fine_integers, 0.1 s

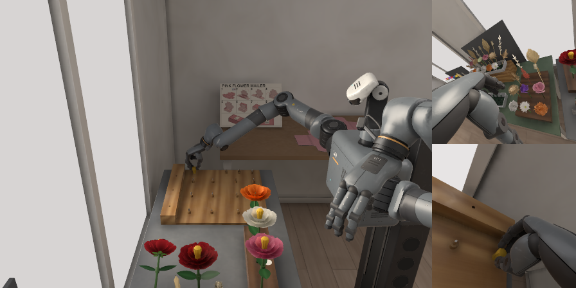R 651 -523 47, -1 -1 -100, 94 -34 0, 15, tips 17 31 123, 25 63 125, 6 61 125, -13 40 64. L 299 478 472, 0 0 -100, -82 -58 -1, 96, tips 17 13 122, 29 -106 123, 6 -107 125, -18 -107 121. Base. Camera 594 1067 910, -3 -91 -42, -100 4 -1
65109,-52273,4728,25706,18009,-132,1462,1720,3110,12336,2496,6308,12462,560,6137,12485,-1316,4022,6422,29949,47803,47181,-27835,14441,-40,9600,1686,1264,12196,2906,-10597,12349,560,-10689,12460,-1799,-10703,12099,0,0,0

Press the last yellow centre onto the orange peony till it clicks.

64966,-51916,6175,25699,18008,-120,49,1801,3839,12158,2488,6076,12383,560,5748,12323,-1316,4023,6121,29933,47832,47175,-27836,14443,-45,9600,1684,1264,12196,2906,-10597,12349,560,-10689,12459,-1799,-10703,12099,4,-1,2
